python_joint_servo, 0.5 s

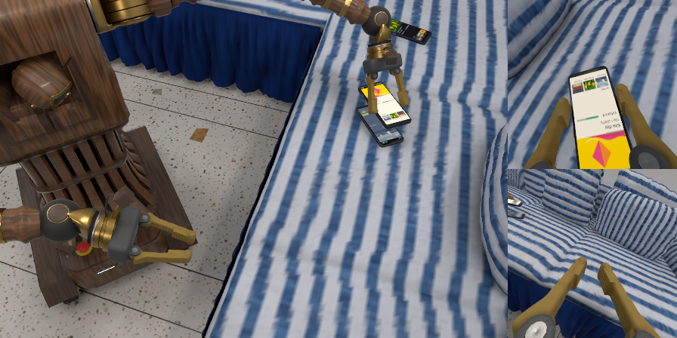R joints 83 15 80 90 4 19 -101, 551 156 618, 52 82 -26, 85 -52 6, 20. L joints 120 90 30 44 159 54 -82, 359 775 523, 68 -10 -73, -14 -99 0, 74. Torso joints 18. Camera 897 115 1279, -54 27 -80, 45 89 0
right.servo_j([1.448, 0.253, 1.401, 1.570, 0.075, 0.331, -1.769])
right.gripper.move(0.020)
left.servo_j([2.102, 1.577, 0.528, 0.771, 2.777, 0.940, -1.428])
left.gripper.move(0.074)
torso.move(0.018)

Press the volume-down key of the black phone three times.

right.servo_j([1.450, 0.255, 1.400, 1.571, 0.076, 0.330, -1.768])
right.gripper.move(0.100)
left.servo_j([0.967, 1.487, 1.566, 0.688, 2.880, 0.919, -1.515])
left.gripper.move(0.064)
